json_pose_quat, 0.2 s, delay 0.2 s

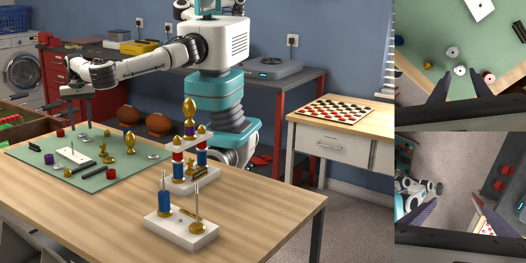R 138 -507 1093, 0 0 -100, 0 -100 0, 128. L 466 352 912, 0 0 -100, 72 70 0, 53. Base. Camera -684 1619 1506, 42 -84 -35, -90 -44 -1
{"right": {"position": [0.138, -0.507, 1.093], "rotation": [0.000, 1.000, 0.000, 0.000], "gripper": 0.128}, "left": {"position": [0.466, 0.352, 0.912], "rotation": [0.002, -0.390, -0.921, 0.000], "gripper": 0.053}, "base": [0.000, 0.000, 0.000]}

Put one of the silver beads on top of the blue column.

{"right": {"position": [0.138, -0.506, 1.093]}, "left": {"position": [0.466, 0.352, 0.907], "rotation": [-0.002, -0.390, -0.921, 0.000]}}
